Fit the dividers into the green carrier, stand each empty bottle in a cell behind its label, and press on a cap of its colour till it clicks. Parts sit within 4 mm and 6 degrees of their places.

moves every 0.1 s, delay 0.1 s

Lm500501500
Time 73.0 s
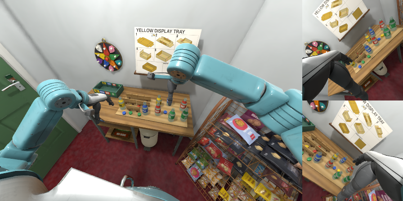C545 R525575337500600500526500597096t515488623i521606624m504606625e584545285 L446595327500600500474500404096t515512623i521394624m504394625e393590268

R504499500e504496499 Lt500494501i500506501m500506500
R510498501e511490497 Lt500489501i500511501m500512500
R522496501e520489493 Lt500489501i500512501m500512500
R536494501e529492488 Lt500487500i500512500m500512500
R547492501 Lt500488500i500511500m500512500
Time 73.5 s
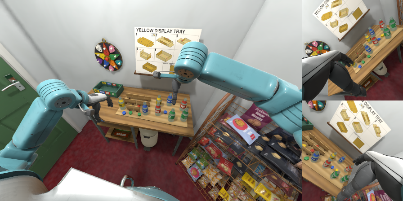C545 R534573338500600500526500597096t515488623i521606624m504606625e592542282 L446595327500600500474500404077t515499624i521408626m504407625e393590268

R553492502 Lt500488500i500511500m500512500
R556491502 Lt500487500i500511500m500512500
R556491502 Lt500489500i500511500m500512500
R556491502 Lt500490500i500512500m500512500
R556491503 Lt500491500i500513500m500512500
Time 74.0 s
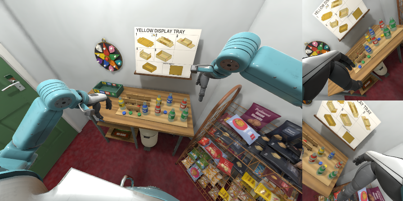C545 R563569339500600500526500597096t515488623i521606624m504606625e611542270 L446595327500600500474500404041t515482624i521425626m504426625e393590268

R556491503 Lt500491500i500511500m500511500
R556491502 Lt500490500i500506500m500505500
R553491502 Lt500500499m500501500
R549491502 Lt501491498i500508498m500504499
R539493501 Lt500498500i500501500m500502500
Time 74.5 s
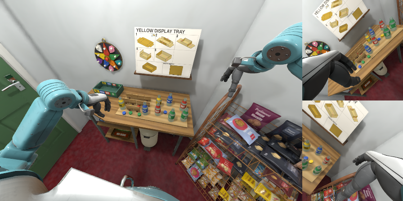C545 R591564340500600500526500597096t515488623i521606624m504606625e621541258 L446595327500600500474500404022t515473624i521437625m504435625e393590268

R526496501 Lt500495499i500504499m500502499
R514498501 Lt501488497i500507498m500504499
Lt499500500i500499500m500501500
Li500496501m500499501
hold
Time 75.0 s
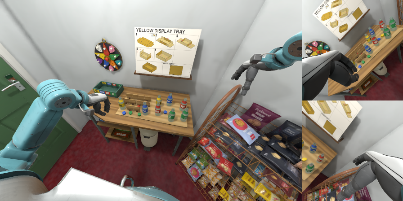C545 R598563340500600500526500597096t515488623i521606624m504606625e623541256 L446595327500600500474500404009t516464623i521442624m504439625e393590268

Lt500503501
B500501499
B503507493
B508518484
B513529473
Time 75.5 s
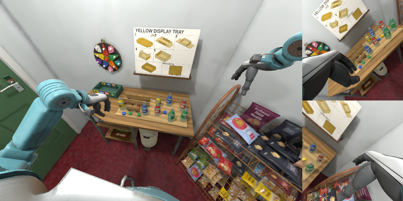C544 R598563340500600500527500596096t515488623i521606624m504606625e621541256 L445594329500600500472500404017t515469624i521437625m504437625e391590271

B518540463
B522548455
B525553449
B527556446
B527557446
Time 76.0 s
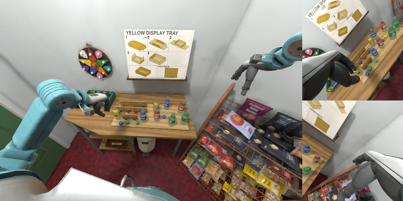C545 R595565340500600500528500596096t515488623i521606624m504606625e621543256 L443596331500600500472500404017t515469624i521437625m504437625e390591268

B526555448
B524550452
B520543458
B516534466
B511524477
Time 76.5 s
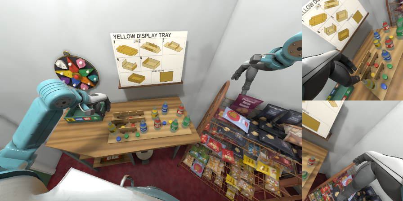C544 R597565342500600500528500596096t515488623i521606624m504606625e622543257 L445597331500600500472500404017t515469624i521437625m504437625e392591270

B505513488
hold
hold
hold
hold
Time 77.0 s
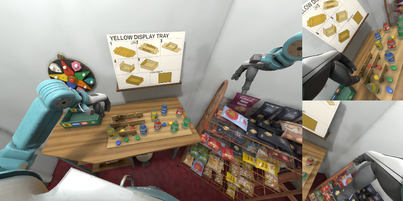C544 R596568345500600500526500597096t515488623i521606624m504606625e622546261 L444600331500600500474500403017t515469624i521437625m504437625e391595272

hold
hold
hold
L502504505500498500500
L504510511501496500500
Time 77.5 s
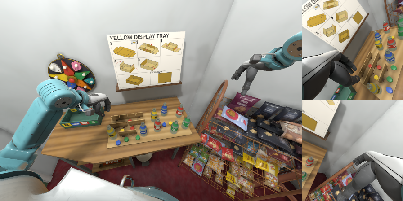C544 R596568345500600500526500597096t515488623i521606624m504606625e621546261 L444600331500600500474500403017t515469624i521437625m504437625e391595272

L507518521501493500500
L510525530502490500500
L513531538502487500500
L514535541503486500500
L514537542503485500500
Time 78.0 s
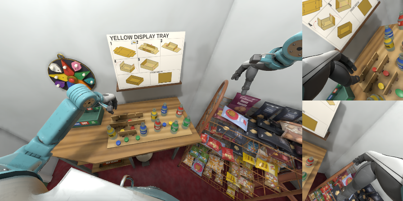C544 R596568345500600500526500597096t515488623i521606624m504606625e621546261 L448612346500600502491502400017t515469624i521437625m504437626e398599276

L514538541503485500500
L513541538503487500500
L511545533503489500500
L508545523502492500500
L505541514502495500500
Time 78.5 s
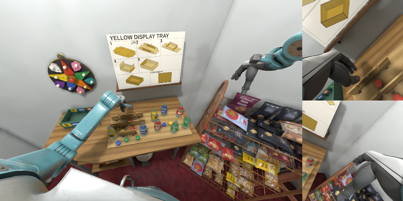C545 R596568345500600500526500597096t515488623i521606624m504606625e621546261 L455633365499600506514506401017t515469624i521437625m504437626e414606282

L502531506
L501520502501499499500
L500509501
hold
hold
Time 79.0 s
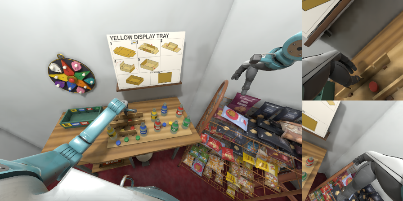C544 R596568345500600500526500597096t515488623i521606624m504606625e622546261 L456645368499600507517507402017t515469624i521437625m504437626e419609280

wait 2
L500506499
L500513499
L500520500
L500522500t500498500i500503500m500503500
L500518500500500501500t500495500i500505500m500505500
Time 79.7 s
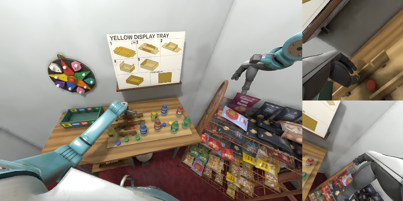C544 R596568345500600500526500597096t515488623i521606624m504606625e622546261 L456651368499600507517507402017t515469624i521437625m504437626e420610278

L500512500i500505500m500506500
L500505500500500500500t500496500i500505500m500506500
L500502500t500496500i500505500m500506500
Li500506500m500506500
Lt500496500i500506499m500505499
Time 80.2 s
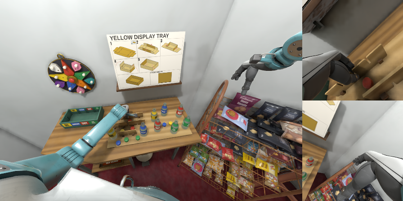C544 R596568345500600500526500597096t515488623i521606624m504606625e621546261 L456655367499600507517507402005t515464624i521444626m504445626e421610278

Lt500499499i500502499m500501499
Lt500494498i500502498m500501498
Lt501490496i499504498m500502498
Li499505498m500503498
hold
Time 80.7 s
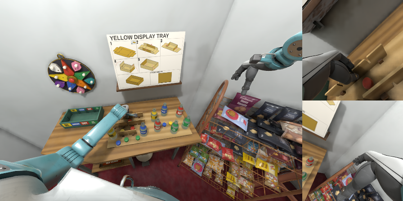C544 R596568345500600500526500597096t515488623i521606624m504606625e622546261 L456655367499600507517507402001t515462624i521447625m504446625e421610278

Li500506498m500504499
hold
hold
L500495500
L500489500
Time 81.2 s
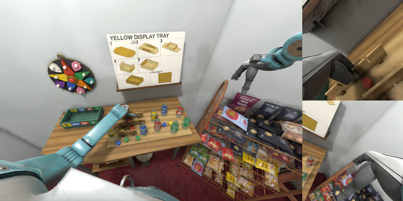C544 R596568345500600500526500597096t515488623i521606624m504606625e622546261 L456655367499600507517507402000t515462624i521447625m504447626e421610278

L498478500
L493469500
L480465500
L466468500e471487501
L456473500500501500500e464484497
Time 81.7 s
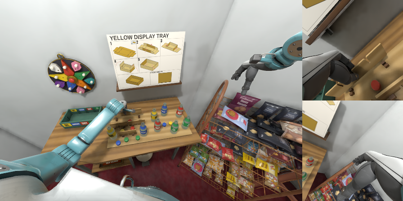C544 R596568345500600500526500597096t515488623i521606624m504606625e621546261 L452643367499600507517507402000t515462624i521447625m504447626e417608279

L451478500
L449484499
L448488500
L447492500499501500500
L446494500
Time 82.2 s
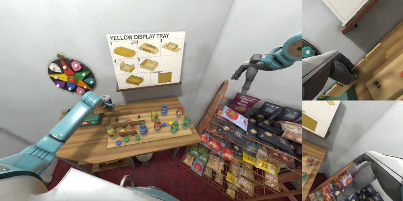C544 R596568345500600500526500597096t515488623i521606624m504606625e622546261 L427633367499600507516507402000t515462624i521447625m504447626e399600275

L445496500
L445498500
L446499500500501501500
L446500500
L446501499
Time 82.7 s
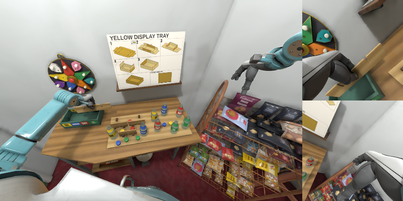C544 R596568345500600500526500597096t515488623i521606624m504606625e622546261 L399631367499600506515506401000t515462624i521447625m504447626e386590269

L449502499501501500500
L459509500
L471516500i499505498m501504497
L485517500
L495513500
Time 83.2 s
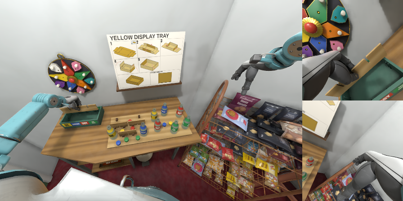C544 R596568345500600500526500597096t515488623i521606624m504606625e622546261 L374635367499600507513507401000t516462624i521447625m504447625e382585267

L499507500
hold
hold
hold
hold
L499502500498502499500
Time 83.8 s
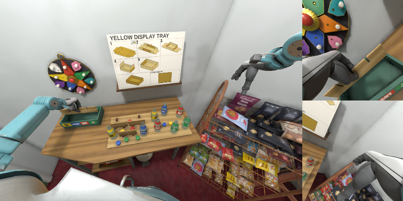C544 R596568345500600500526500597096t515488623i521606624m504606625e622546261 L374638367499600507513507401000t516462624i521447625m505447625e382586268

L498504501497503497500
L498506501
L500508501499501499500
L501509500
L500509500
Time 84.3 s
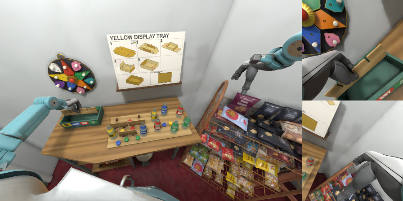C545 R596568345500600500526500597096t515488623i521606624m504606625e622546261 L374641367502600504510504401000t516462624i521447625m505447625e383586270

L500509500t500491497m500503499
L500508500
L500506500
L500505500
hold
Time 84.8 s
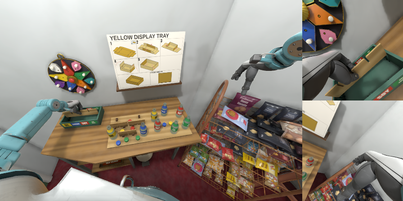C544 R596568345500600500526500597096t515488623i521606624m504606625e622546261 L373645367502600504510504401000t515462624i521447625m504447625e384587270

L500501500
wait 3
L500498500
L500495500
L500494500
L500495500
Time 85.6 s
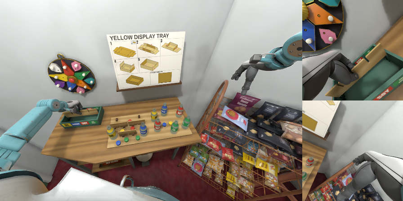C544 R596568345500600500526500597096t515488623i521606624m504606625e622546261 L374644367502600504511504401000t515462624i521447625m504447625e384587270

L500497500500499500500
hold
L500502500500499500500
L500504500
L500505500
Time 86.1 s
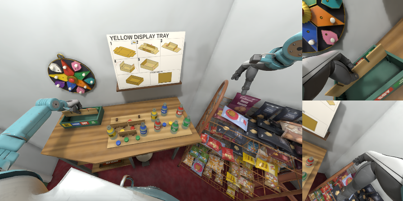C544 R596568345500600500526500597096t515488623i521606624m504606625e622546261 L373644367502600504512504401000t515462624i521447625m504447625e384587270

L500505500
hold
hold
hold
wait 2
L500498500
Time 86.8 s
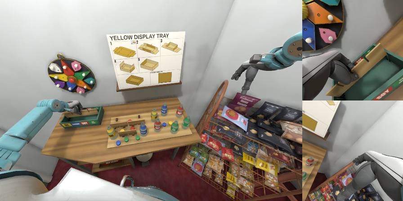C544 R596568345500600500526500597096t515488623i521606624m504606625e622546261 L373645367502600504512504401000t515462624i521447625m504447625e385587270

L500496500
L500494500
L500495500
L500497500
hold
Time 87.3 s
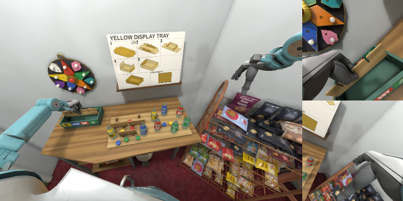C544 R596568345500600500526500597096t515488623i521606624m504606625e622546261 L373643367502600504512504401000t515462624i521447625m504447625e384587270

hold
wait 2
L501499500500499502500
L501500500501499503500
L501503499501499502500
L500504500
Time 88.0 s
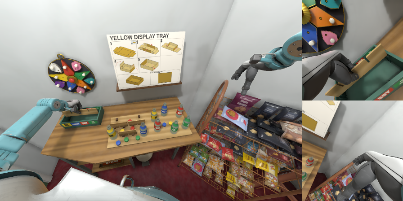C544 R596568345500600500526500597096t515488623i521606624m504606625e622546261 L374643367499600505513505401000t515462624i521447625m504447625e384587269

L500505500i500504498m500504498
L500505500
hold
L500501500
hold
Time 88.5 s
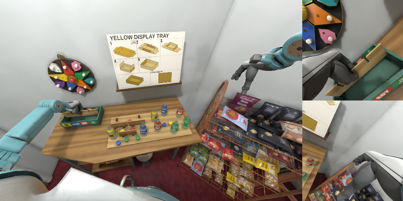C544 R596568345500600500526500597096t515488623i521606624m504606625e622546261 L374645367499600505513505401000t515462623i521447625m504447625e385588270

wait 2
L500503500499500501500
L500508500498500501500
L500513500
L500515500
L500515500
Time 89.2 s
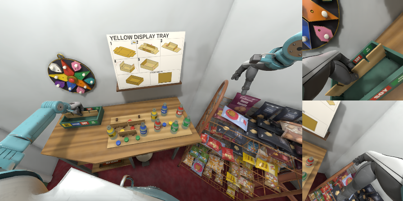C544 R596568345500600500526500597096t515488623i521606624m504606625e622546261 L374649367498600503513503401000t515462623i521447625m504447625e386589271

L501514500
L501511500
L500506500
hold
hold
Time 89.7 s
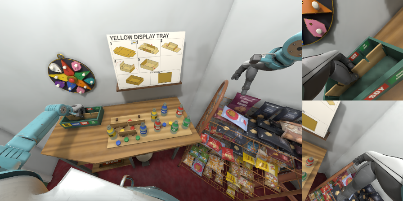C545 R596568345500600500526500597096t515488623i521606624m504606625e622546261 L374654367498600503513504401000t515462623i521447625m504447625e388591272

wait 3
L500501500t500496499i500502500m500502499
L499502500t500499500i500501500m500501500
Lt500501500i500499500m500499500
Lt500502500i500498500m500498500
Lt500502500i500497500m500497500
Lt500503500i500497500m500497500
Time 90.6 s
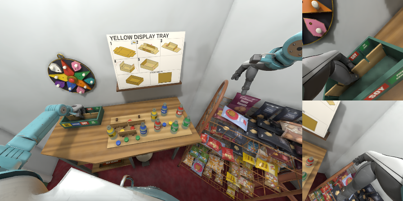C544 R596568345500600500526500597096t515488623i521606624m504606625e621546261 L373655367498600503513504401004t515464624i521445625m504445625e388591272

Lt500504500i500495500m500494500
Lt500503500i500495500m500494500
hold
L501498500t500502500i500497500m500497500
L501494500i500498500
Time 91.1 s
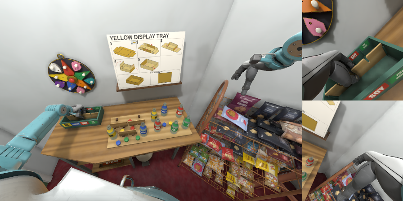C544 R596568345500600500526500597096t515488623i521606624m504606625e621546261 L373655367498600503513504401014t515467624i521439625m504438625e388591272

L500486500
L500475500t500501501
L503469499
L511469497499500500500i500499500
L524476493498500500500
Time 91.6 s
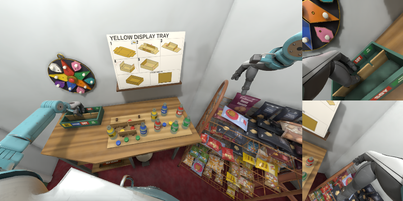C544 R596568345500600500526500597096t515488623i521606624m504606625e622546261 L374646367498600504513504401017t515469624i521438625m504437625e385588270

L538486489497499499500
L548494486497499499500
L552498485497499499500
L553499485497499499500
L553500485496499499500e509511501
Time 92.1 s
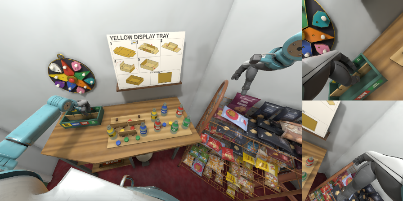C544 R596568345500600500526500597096t515488623i521606624m504606625e622546261 L394639361498600499514500401018t515469625i521437625m504437625e385590266

L553499485496499499500
L553499485496499498500
L553499485497499498500
L553499485497499499500
L547504487497499499500
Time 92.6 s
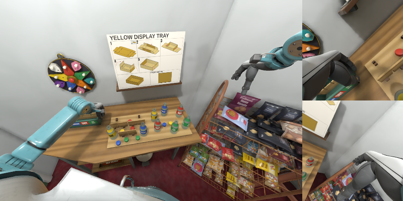C544 R596568345500600500526500597096t515488623i521606624m504606625e621546261 L425638352501600493517493402018t515469625i521437625m504437625e394599268

L536513490497500499500
L522517494498500499500
L510515497
L503510499
hold
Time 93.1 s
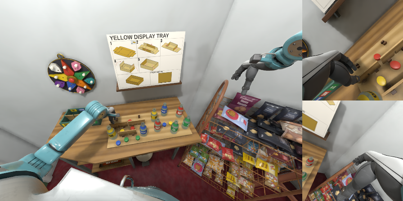C544 R596568345500600500526500597096t515488623i521606624m504606625e621546261 L438644348502599490517489402018t515469625i521437625m504437625e401604269

hold
hold
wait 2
L500506500
L500513500
L500520500
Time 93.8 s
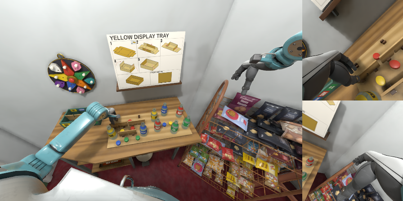C544 R596568345500600500526500597096t515488623i521606624m504606625e622546261 L438645348502599490517489402018t515469625i521437625m504437625e401604269

L500522500t500496500i500502501m500503500
L500518500t500494500i500504501m500505500
L500511499t500494500i500505500m500505500
L500506499t500494500i500507500m500505500
L500502500t500494500i500507500m500505500
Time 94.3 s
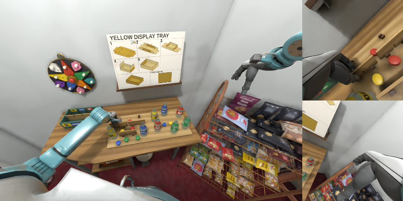C544 R596568345500600500526500597096t515488623i521606624m504606625e622546261 L438654348502599490517489402009t515465625i521440626m504441625e403606267

Lt500494500i500506500m500505500
Lt500498499i500506499m500506499
Lt501494498i500504498m500501499
Lt501489496i499506497m500501498
Lt501485495i499506497m500501498
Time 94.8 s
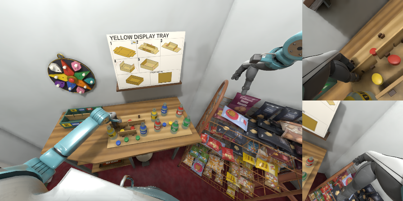C544 R596568345500600500526500597096t515488623i521606624m504606625e621546261 L438655348502599490517489402001t515462625i522446626m504445626e403606267

Li499507497m500503498
Lt501488496
Li499508497
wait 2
L500495500
L499488500
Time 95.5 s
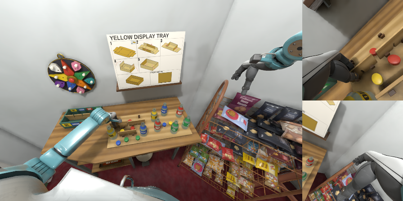C544 R596568345500600500526500597096t515488623i521606624m504606625e621546261 L438655348502599490517489402000t515460625i521445626m504445625e403606267

L497476502500499501500
L494468506500496501500
L487468514501490501500
L479474522501484501500
L475480525501481502500
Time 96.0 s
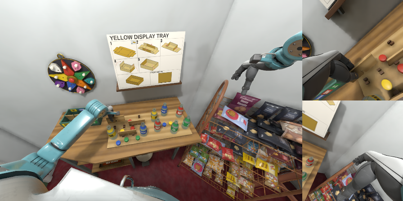C544 R596568345500600500526500597096t515488623i521606624m504606625e621546261 L434642352502600491527491404000t515460625i521445626m504445625e401604270

L474484525501481502500
L471487522502481502500
L469488518502481502500e502493515
L467490513502481503500e500493512
L465492510502481503500e499494510
